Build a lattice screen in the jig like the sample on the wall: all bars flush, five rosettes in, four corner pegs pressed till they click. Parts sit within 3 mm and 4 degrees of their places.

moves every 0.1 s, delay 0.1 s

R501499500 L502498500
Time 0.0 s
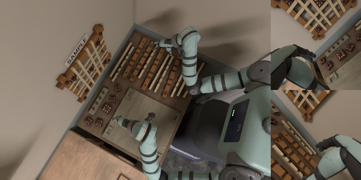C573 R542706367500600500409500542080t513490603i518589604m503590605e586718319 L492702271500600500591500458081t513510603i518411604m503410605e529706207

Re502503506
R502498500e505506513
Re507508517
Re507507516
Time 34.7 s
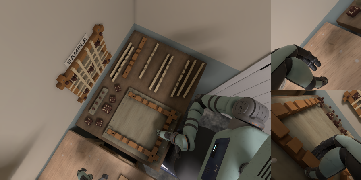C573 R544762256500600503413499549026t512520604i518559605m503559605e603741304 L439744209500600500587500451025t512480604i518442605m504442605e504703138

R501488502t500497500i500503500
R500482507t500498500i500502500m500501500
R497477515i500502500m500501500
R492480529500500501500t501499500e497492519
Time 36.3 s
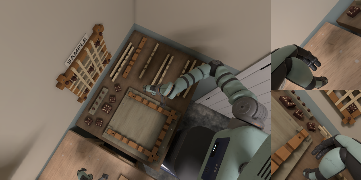C573 R525750323498600502412498547034t513516604i518563605m503562605e614711343 L439744209500600500587500451025t512480604i518442605m504442605e504703138

R486497551500500502500
R485498551
R486498551
R486498550501499501500
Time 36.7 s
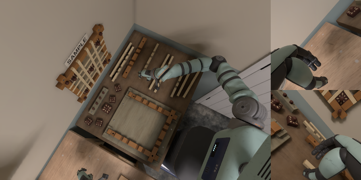C573 R518749347497600502412497547034t513516604i518563605m503562605e615704346 L439744209500600500587500451025t512480604i518442605m504442605e504703138

R485498550
R485498550
R486498550
R486497549
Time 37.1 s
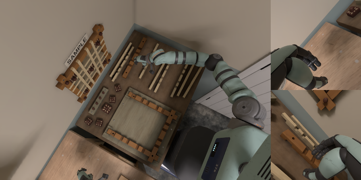C573 R512748370496600502411496546034t513516604i518563605m503562605e609701347 L439744209500600500587500451025t512480604i518442605m504442605e504703138

R486497546500500501500
R489498535
R493499522
R497499509
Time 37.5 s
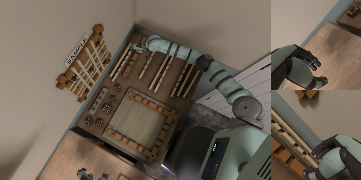C573 R507747389495600501411495546034t513516604i518563605m503562605e596697344 L439744209500600500587500451025t512480604i518442605m504442605e504703138

hold
hold
hold
hold
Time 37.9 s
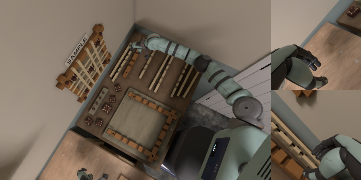C573 R506747390495600502412495546034t513516604i518563605m503562605e592697343 L439744209500600500587500451025t512480604i518442605m504442605e504703138

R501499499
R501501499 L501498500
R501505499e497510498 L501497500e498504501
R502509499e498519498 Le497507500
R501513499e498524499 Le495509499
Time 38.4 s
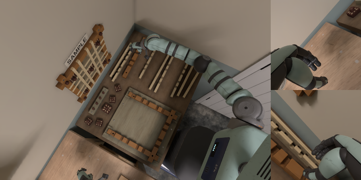C573 R506749390495600502412495546034t513516604i518563605m503562605e592698343 L439744209500600500587500451025t512480604i518442605m504442605e504704138

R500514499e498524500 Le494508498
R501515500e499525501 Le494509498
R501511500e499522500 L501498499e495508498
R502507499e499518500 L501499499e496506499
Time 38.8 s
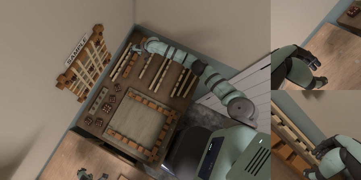C573 R506756390495600502412495546034t513516604i518563605m503562605e592709343 L439744210500600500587500451025t512480604i518442605m504442605e502707137

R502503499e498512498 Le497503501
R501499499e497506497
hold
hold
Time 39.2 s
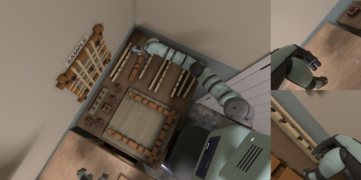C573 R506758390495600502412495546034t513516604i518563605m503562605e593715343 L439744209500600500587500451025t512480604i518442605m504442605e501709136

R501499499
hold
R503498498
R508495495500498499500
R515495491500497498500
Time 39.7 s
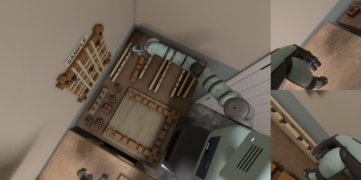C573 R506758390495600502412495546034t513516604i518563605m503562605e593715343 L439744209500600500587500451025t512480604i518442605m504442605e501709136

R522499486499496497500
R523503485498495497500
R516505490499496498500
R508505495
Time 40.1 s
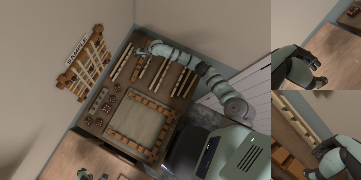C573 R514758385499600501409499541034t513516604i518563605m503562605e603718345 L439744209500600500587500451025t512480604i518442605m504442605e501709136

R504503498
hold
hold
hold
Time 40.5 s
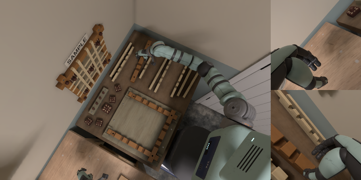C573 R516760384500600501408500540034t513516604i518563605m503562605e605719345 L439744209500600500587500451025t512480604i518442605m504442605e501709137

hold
hold
R500498499
R500498498
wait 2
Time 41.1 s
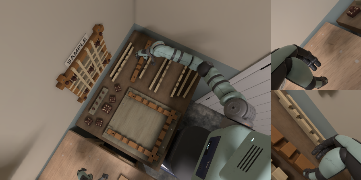C573 R516760383500600501408500540034t513516604i518563605m503562605e605719345 L439744209500600500587500451025t512480604i518442605m504442605e501709136

R501504500
R501511500499500500500
R501513500
R501511500t500502500i500497500m500498500
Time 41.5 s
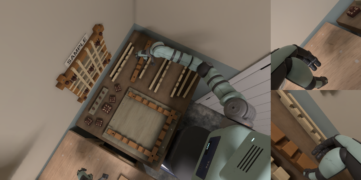C573 R516762383500600500408500540034t513516604i518563605m503562605e604720344 L439744209500600500587500451025t512480604i518442605m504442605e501709136

R501506500t500505500i500495500m500496500
R501502499i500495500m500496500
Rt500504500i500495500m500496500
Rt500498500i500495500m500496500
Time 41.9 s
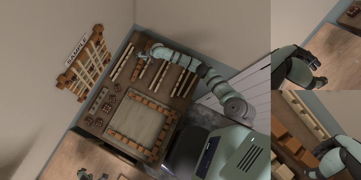C573 R516766383500600500408500540027t513519604i518558605m503559605e604721343 L439744209500600500587500451025t512480604i518442605m504442605e501709136

Rt500499500i500499500m501500500
Rt501507499i500496499m501499500
Rt501516497i499493498m500497499
R501497500t502520495i499490497m500495498
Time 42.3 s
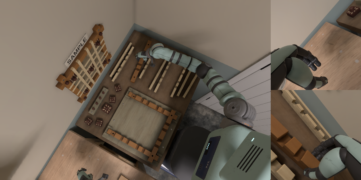C573 R516766383500600500408500540026t513518604i518557606m503557605e604721343 L439744209500600500587500451025t512480604i518442605m504442605e501709136

R501493500t501517495
R501486499t502518495i500488496m500494498
R500478494
R498472487t501517495
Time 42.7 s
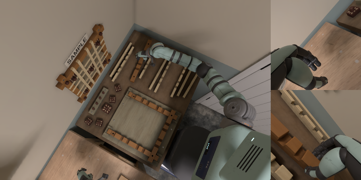C573 R516764383500600500408500540023t513521604i517557605m503557605e604720344 L439744210500600500587500451025t512480604i518442605m504442605e501709136

R493473474
R489478461500501500500
R487486453
R485493449500502500500
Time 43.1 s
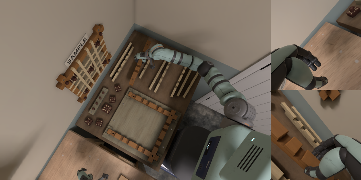C573 R512753373500600500408500540023t512521604i518556605m503557605e605718345 L439744209500600500587500451025t512480604i518442605m504442605e501709136

R484497448
R485498448499501500500
R486498448499501499500
R486498448500502500500
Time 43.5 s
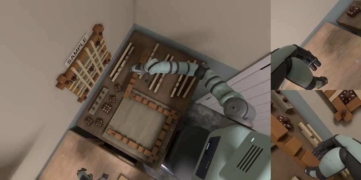C573 R505752350500600500410500543023t512521604i518556605m503557605e599722341 L439744209500600500587500451025t512480604i518442605m504442605e501709136

R485498448500502500500
R485498449
R485498449499501500500
R486499448
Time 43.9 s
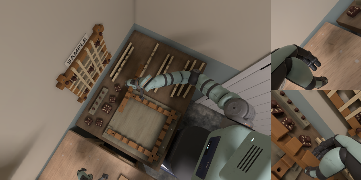C573 R497752327500600500411500545023t512521604i518556605m503557605e589726334 L439744209500600500587500451025t512480604i518442605m504442605e501709136

R486499448500501500500
R486499449500502500500
R486502451
R487504454500501501500
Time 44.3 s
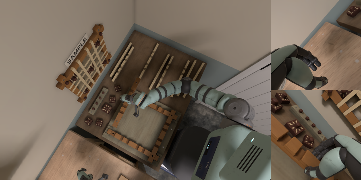C573 R490752305501600500412501547023t512521604i518556605m503557605e577729323 L439744209500600500587500451025t512480604i518442605m504442605e501709136

R492505467
R497505481
R500503493
R501499499499500500500
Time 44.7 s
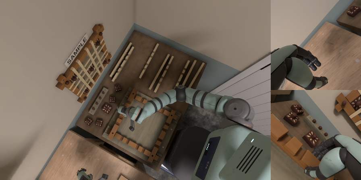C573 R485755289500600500412500548023t512521604i518556605m503557605e570730313 L439744209500600500587500451025t512480604i518442605m504442605e501709136

hold
hold
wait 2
R502498501
hold
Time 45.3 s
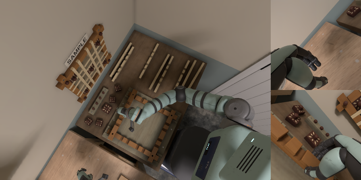C573 R485756289500600499412501548023t512521604i518556605m503557605e570730313 L439744209500600500587500451025t512480604i518442605m504442605e501709136

R502498501
hold
hold
R502502500501502500500
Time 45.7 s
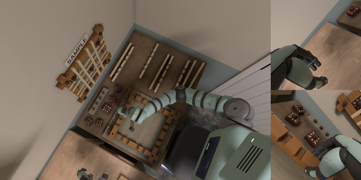C573 R485756289500600499412501548023t512521604i518556605m503557605e570730313 L439744209500600500587500451025t512480604i518442605m504442605e501709136

R502506500501503500500
R502507501
R501506501500501500500
R501505500
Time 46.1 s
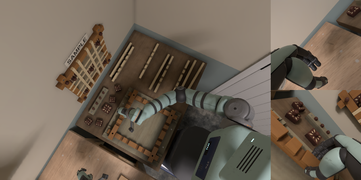C573 R485759289501600500414500550023t512521604i518556605m503557605e570731312 L439744209500600500587500451025t512480604i518442605m504442605e501709136

R502505500
R502503500
hold
hold
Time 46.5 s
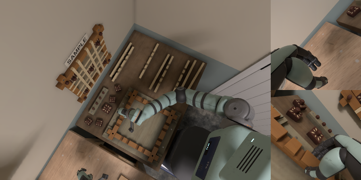C573 R485761289501600500414500551023t512521604i518556605m503557605e571732312 L439744209500600500587500451025t512480604i518442605m504442605e501709136

Rt503518495
hold
R501500501
R501503501
R502503501
R502501500t502514497i499491498m500495499
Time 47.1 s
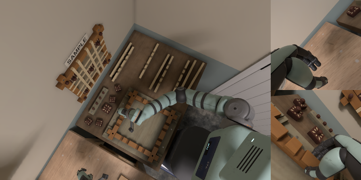C573 R485762289501600500414500551023t513521604i518556605m503557605e571732312 L439744209500600500587500451025t512480604i518442605m504442605e501709137

R501499500t500505499i500497499m500498499
Rt500499500i500501500m500501500
R501498500t500499500i500501500
R501497500t500498500i500502500m500502500
R502494500t500498500i500502500m500503500
R502490501t501497500i500503500m500503500
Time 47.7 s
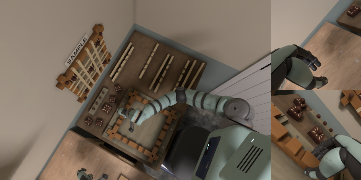C573 R485762289501600500414500551027t512519605i518558605m503559605e571732312 L439744209500600500587500451025t512480604i518442605m504442605e501709137

R503484505i500503500e498493505
R506479511t501504500i500497500m500497500
R512480523t500506500i500495500m500495500
R517484534t500506500
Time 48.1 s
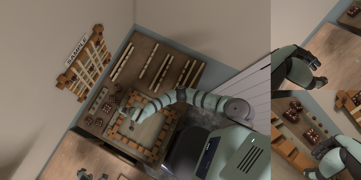C573 R486757291500600500414500551032t513516605i518561605m503561605e571730314 L439744209500600500587500451025t512480604i518442605m504442605e501709137

R520489543500499500500m500499500
R522493548t500509498i499495499m500498499
R523497549t500502500i500498500m500499500
R523498549t500507498i500495498m500497499e530493528
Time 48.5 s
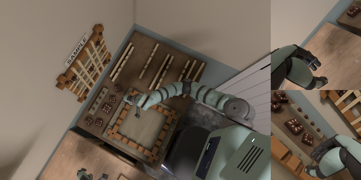C573 R493752307500600500413500550021t513523605i518556605m503557605e581730325 L439744209500600500587500451025t512480604i518442605m504442605e501709137

R523498549t500496501i500502501m500500501e530491527
R523499549500499500500i500503501
R523500549
R523498550t500498500
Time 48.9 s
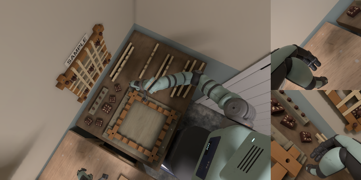C573 R505751331500600500413500549017t513525604i518554605m503556605e596727336 L439744209500600500587500451025t512480604i518442605m504442605e501709136

R523498549
R523499549501499500500
R523499549
R523499548
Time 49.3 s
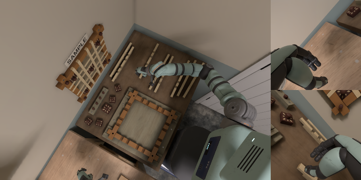C573 R514751350500600500413500549020t513523604i518555606m503556606e609723343 L439744209500600500587500451025t512480604i518442605m504442605e501709136

R523503548500500500500
R522508546
R519512539
R515515531
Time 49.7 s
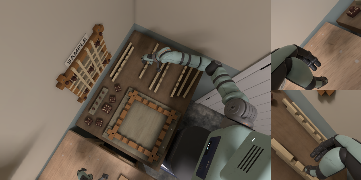C573 R524753372500600500412500548020t513523604i518555606m503556606e617719346 L439744209500600500587500451025t512480604i518442605m504442605e501709137

R510512520
R505508509
hold
R501499499
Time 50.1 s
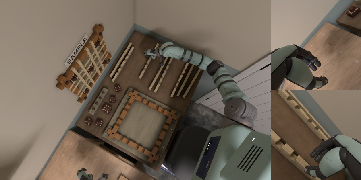C573 R530759384500600500412500548020t513523604i518555606m503556606e619719346 L439744210500600500587500451025t512480604i518442605m504442605e501709137

hold
hold
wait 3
R500498498
hold
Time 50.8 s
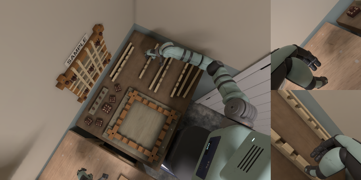C573 R530760384500600500412500548020t513523604i518555606m503556606e619719346 L439744209500600500587500451025t512480604i518442605m504442605e501709137

hold
hold
R500505499500499501500
R500512499500498501500
R500513499
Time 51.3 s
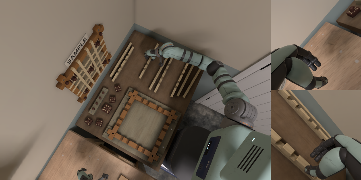C573 R529761383500600500412500548020t513523604i518555606m503556606e619720346 L439744209500600500587500451025t512480604i518442605m504442605e501709137

R500511500t500502501i500496500m500496500
R501506500t500505501i500494500m500494500
R501502499500500500500t500505500i500494500m500494500
Rt500507500i500493500m500494500
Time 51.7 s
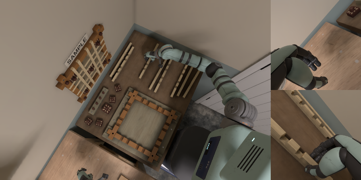C573 R529766383500600500412499547015t513524605i518553606m503553606e618722344 L439744209500600500587500451025t512480604i518442605m504442605e501709137

Rt500502499i500498499
Rt500504499i500497499m500499499
hold
hold
R501497500i500498499
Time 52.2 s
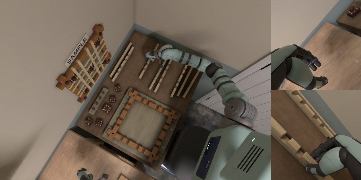C573 R529766383500600500411500546011t513526605i518550606m503550606e618722344 L439744209500600500587500451025t512480604i518442605m504442605e501709137

R501493500
R501488498
R500480495
R499474489
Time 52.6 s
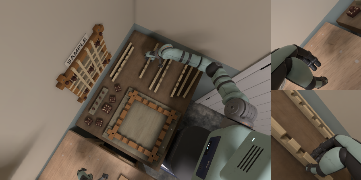C573 R529765383500600500411500546011t513526605i518550606m503550606e619721345 L439744209500600500587500451025t512480604i518442605m504442605e501709137

R496473476
R494477463
R492485454
R491492449e492509495
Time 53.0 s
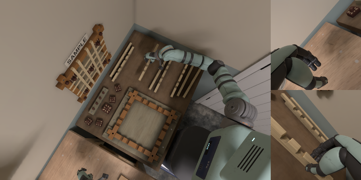C573 R527754373500600501412499547011t513526605i518550606m503550606e620719346 L439744209500600500587500451025t512480604i518442605m504442605e501709137

R491496447
R491498446499500500500
R491499446
R491499446
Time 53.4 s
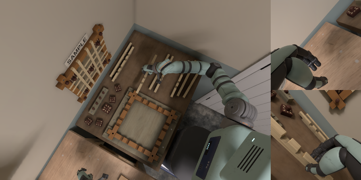C573 R522752350499600501412499547011t513526605i518550606m503550606e616723344 L439744209500600500587500451025t512480604i518442605m504442605e501709137

R490498446
R490498447
R491499447500501500500
R492499447
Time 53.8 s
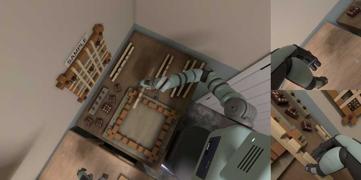C573 R517752327499600500412499547011t513526605i518550606m503550606e606728339 L439744209500600500587500451025t512480604i518442605m504442605e501709137

R491498447
R491498447
R491499447
R491500448499500500500
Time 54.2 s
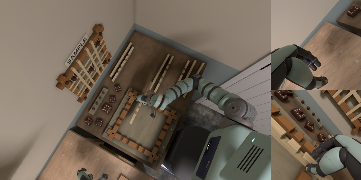C573 R513752306499600501412499548011t513526605i518550606m503550606e593734329 L439744209500600500587500451025t512480604i518442605m504442605e501709137

R492503450
R493506456
R496506469
R499504483t501504499
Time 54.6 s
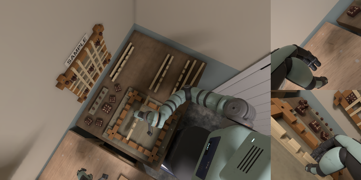C573 R508754284500600500412500548011t513526605i518550606m503550606e582739315 L439744209500600500587500451025t512480604i518442605m504442605e501709137

R501502494
hold
hold
hold
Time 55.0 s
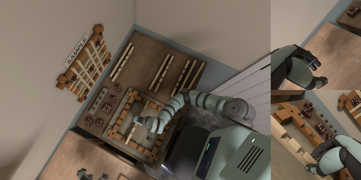C573 R507756277500600500412500548011t513527605i518550606m503550606e580740312 L439744209500600500587500451025t512480604i518442605m504442605e501709137

R501498500
hold
R502498501
hold
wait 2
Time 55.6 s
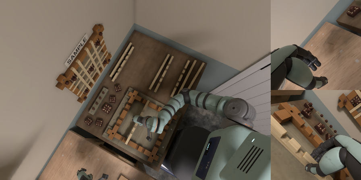C573 R507756277499600500412500548011t513527605i518550606m503550606e580740312 L439744209500600500587500451025t512480604i518442605m504442605e501709137

R502505501501500498500
R502510502501501496500
R501510501
R501509501
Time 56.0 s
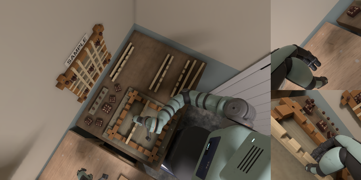C573 R507759277503600501413502549011t513527605i518550606m503550606e580740311 L439744209500600500587500451025t512480604i518442605m504442605e501709137

R502505501
hold
R501499500
hold
R501499500t501506498i499497499m501498499
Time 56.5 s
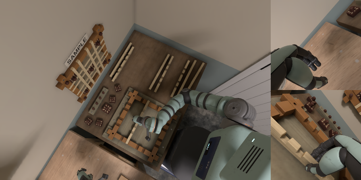C573 R507761278503600501413502549011t513526605i518550605m503550605e581740312 L439744209500600500587500451025t512480604i518442605m504442605e501709137

R502501500t501510497i499494498m501497499
R502504500t501513496i499492497m500496498
R501504501
R501502501t501509498i500494499m500497499
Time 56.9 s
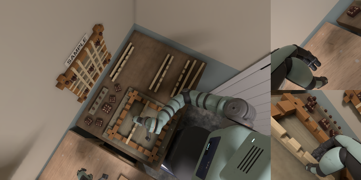C573 R507762277503600501413502549010t513527605i517550605m504550605e581741312 L439744209500600500587500451025t512480604i518442605m504442605e501709137

Rt500503500i500498500m501499500
R501498501t500499500i500501500m501501500
R501498501t500499500i500502500m500502500
R501497500t500498500i500502500m500502500
